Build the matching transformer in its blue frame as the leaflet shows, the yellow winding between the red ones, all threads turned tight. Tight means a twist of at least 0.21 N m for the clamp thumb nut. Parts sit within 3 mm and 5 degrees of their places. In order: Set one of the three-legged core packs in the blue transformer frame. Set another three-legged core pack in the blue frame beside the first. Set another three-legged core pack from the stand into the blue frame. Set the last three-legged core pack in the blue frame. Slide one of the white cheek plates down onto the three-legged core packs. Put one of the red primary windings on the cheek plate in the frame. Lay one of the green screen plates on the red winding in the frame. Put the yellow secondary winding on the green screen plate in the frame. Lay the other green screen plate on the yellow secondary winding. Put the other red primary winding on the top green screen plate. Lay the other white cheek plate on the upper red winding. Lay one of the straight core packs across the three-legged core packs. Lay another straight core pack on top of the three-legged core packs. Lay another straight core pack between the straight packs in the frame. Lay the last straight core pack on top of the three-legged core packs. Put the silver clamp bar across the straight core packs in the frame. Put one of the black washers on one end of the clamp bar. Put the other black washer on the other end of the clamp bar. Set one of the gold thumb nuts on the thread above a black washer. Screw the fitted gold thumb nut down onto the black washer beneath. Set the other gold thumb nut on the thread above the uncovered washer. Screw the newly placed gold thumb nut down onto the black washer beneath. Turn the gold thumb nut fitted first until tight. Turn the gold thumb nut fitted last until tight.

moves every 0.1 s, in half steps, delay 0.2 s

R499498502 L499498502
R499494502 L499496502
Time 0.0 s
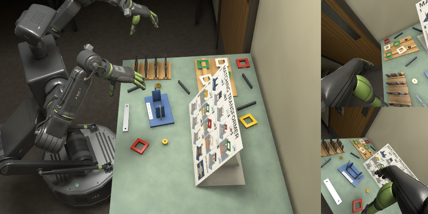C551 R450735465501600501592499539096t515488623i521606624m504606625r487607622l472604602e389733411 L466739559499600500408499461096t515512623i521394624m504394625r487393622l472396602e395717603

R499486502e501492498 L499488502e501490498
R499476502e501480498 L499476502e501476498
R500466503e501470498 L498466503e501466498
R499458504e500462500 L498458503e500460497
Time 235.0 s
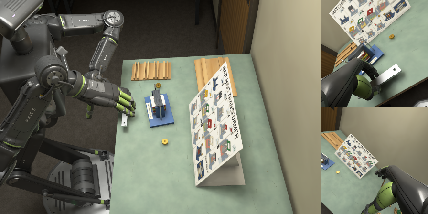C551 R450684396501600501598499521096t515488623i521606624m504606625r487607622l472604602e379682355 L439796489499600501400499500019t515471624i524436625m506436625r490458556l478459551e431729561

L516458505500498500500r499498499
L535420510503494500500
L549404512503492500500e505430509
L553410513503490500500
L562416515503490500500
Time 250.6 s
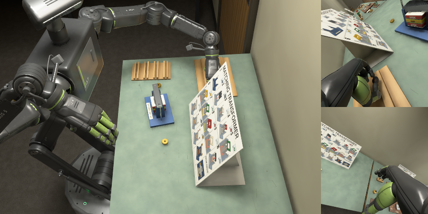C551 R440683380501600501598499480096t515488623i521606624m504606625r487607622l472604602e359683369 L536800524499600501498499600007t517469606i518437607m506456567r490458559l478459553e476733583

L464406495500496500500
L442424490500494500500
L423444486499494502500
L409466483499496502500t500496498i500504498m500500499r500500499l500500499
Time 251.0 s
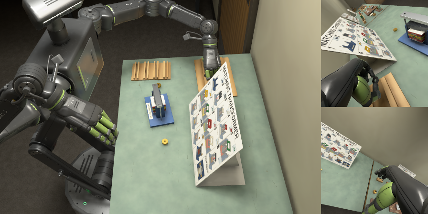C551 R440683380501600501598499480096t515488623i521606624m504606625r487607622l472604602e359683369 L531779523499600501495499600007t517469606i518437608m506456567r490458559l479460554e473724592

L405484480499496502500t500495498i500505498m500500498r500500498l500499498e464486540
L405494470499496502500t500494498m500500497e471488531
L408498459499496502500i501506497r500499498l500499498e481488521
L412500447502496501500r500499498e498498503
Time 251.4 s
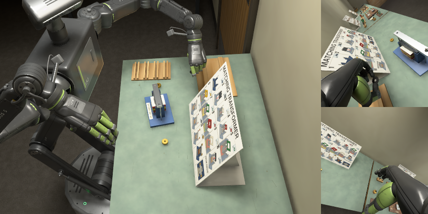C551 R440683380501600501598499480096t515488623i521606624m504606625r487607622l472604602e359682369 L512773518499600500491499600007t517469606i518437608m506455565r490458558l478459553e465720601

L421498439502494501500t501493497e513502487
L432498428i501507497m500499499e527500475
L441500419499496502500t501494497i501506497
L449500413499494502500t500495498i501505498
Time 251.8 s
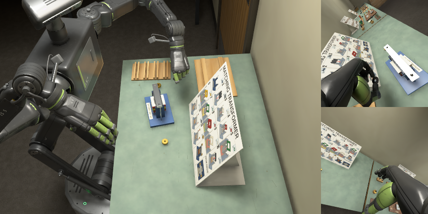C551 R440683380501600500598499480096t515488623i521606624m504606625r487607622l472604602e359683369 L494773507498600501487499599007t517469607i518437608m506456563r490457556l478458551e467720599

L451506412499494502500t500497499i501503499m500500501
L457524419499496502500m500501502r500500502l501501501
L466538433499496502500m500501503r500501502l501501502
L479528461t500496498r500501502
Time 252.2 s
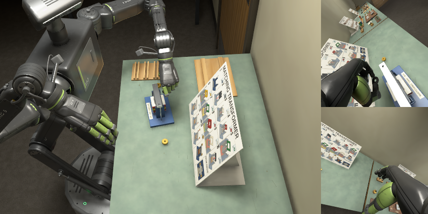C551 R440683380501600500598499480096t515488623i521606624m504606625r487607622l472604602e359683369 L484775488498600501484499599008t517469607i518437608m506455563r490457556l478458551e478723585

L491508488t500497498
hold
Lt501496498
Lt501497499
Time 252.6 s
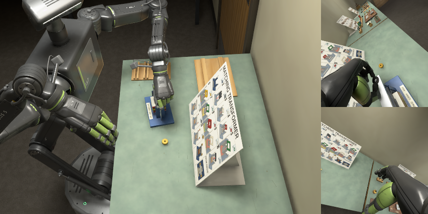C551 R440683380501600501598499480096t515488623i521606624m504606625r487607622l472604602e359682370 L480779480497600501483499598007t517469606i518437608m506456566r490458558l479459553e480726580

Lm500500501r500500501l500500501
L500500503
hold
hold
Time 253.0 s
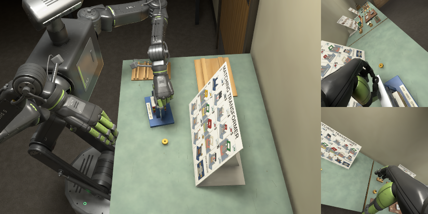C551 R440683380501600501598499480096t515488623i521606624m504606625r487607622l472604602e359683369 L480779481497600501483499599007t517469606i518437608m506456566r490458559l479459553e480726580

hold
hold
L500506503502500501500
L503514502
L502518504502500501500
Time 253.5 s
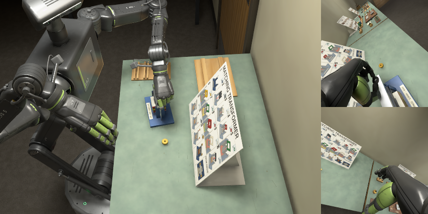C551 R440683380501600501598499480096t515488623i521606624m504606625r487607622l472604602e359683369 L480780481497600501483499599007t517469607i518438607m506456567r490458559l478459554e480726580

L500516503t501495498i500503499r500500499
L499510502i500504498m500500499l500500499
L499508502t500497499i500503499
L497506500
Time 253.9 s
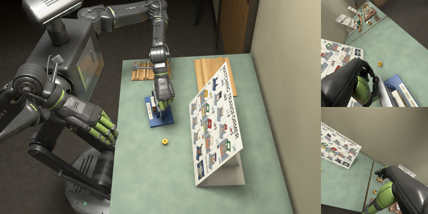C551 R440683380501600501598499480096t515488623i521606624m504606625r487607622l472604602e359683369 L481783481496600502483498598006t517468606i518438607m506456566r490458559l478459554e480728580

L497506500l501500500
Lm500500501r500500501l501500501
hold
hold
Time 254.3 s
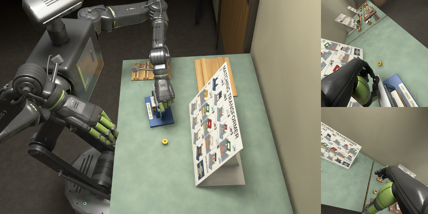C551 R440683380501600501598499480096t515488623i521606624m504606625r487607622l472604602e359683369 L481785481496600502483498598006t517468607i518438608m506456566r490458559l479460553e480729580

hold
L498498503
hold
L496498502
hold
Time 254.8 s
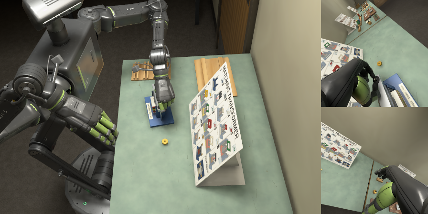C551 R440683380501600501598499480096t515488623i521606624m504606625r487607622l472604602e359683369 L481785481496600502483498598006t517468607i518438608m506456567r490458560l479460554e480729580

hold
hold
Lt500498499i500502499
Lt500499500i500501500
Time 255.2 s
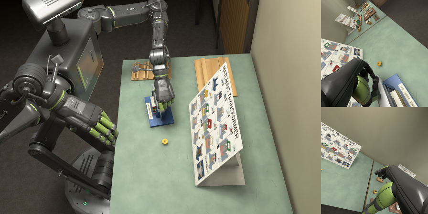C551 R440683380501600501598499480096t515488623i521606624m504606625r487607622l472604602e359683369 L480785481496600502483498598007t517468607i518438608m506456567r490458560l479460554e480729580

Lt500502500i500498500
Lt500505501i499495500
Lt500507501i499493500m500500502r500501502l500500501
Lt500505500m500501504r500502503l500501502
Li500498500m500501505r500502503l500502503
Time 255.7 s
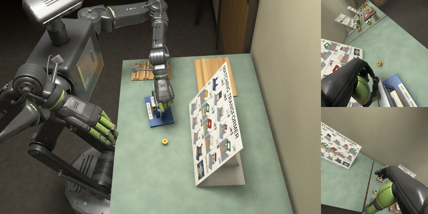C551 R440683380501600501598499480096t515488623i521606624m504606625r487607622l472604602e359683369 L480785481496600502483498598011t517471607i517435608m506456567r490458560l479460554e480729580

Lm500501505r500501503l501502503
L499494504
L499484504m500500502r500500502l500500502
L499470502r500500502e503480502
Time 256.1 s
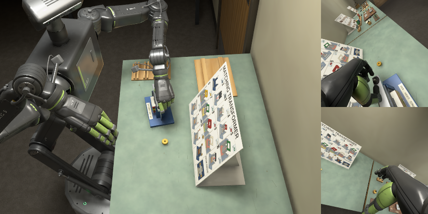C551 R440683380501600501598499480096t515488623i521606624m504606625r487607622l472604602e359683369 L480785481496600502483498598016t517475607i517432608m506457573r490460563l479462557e480729580

L499454502e506468499
L507458523500498500500t500501500i499498500r500499501l500499501
L522484563500496500500
L534506594500494500500i500499500
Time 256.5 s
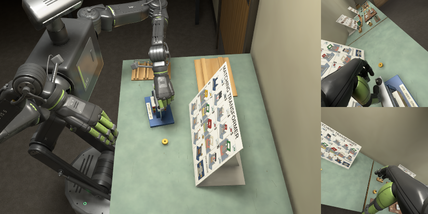C551 R440683380501600501598499480096t515488623i521606624m504606625r487607622l472604602e359683369 L480778481496600501483498598016t517475607i517432608m506457574r490460566l478461559e480723581

L536514604500492500500
L536514604500492500500
L536514598500492500500
L540514596500492497500
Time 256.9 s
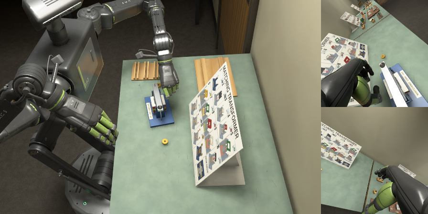C551 R440683380501600500598499480096t515488623i521606624m504606625r487607622l472604602e359682369 L488779500496600501478498597017t517476607i517430608m506457574r490460566l478461559e467722598

L544514597500492497500
L553514589500492500500e461486531
L567516577500492500500
L582516558501492498500
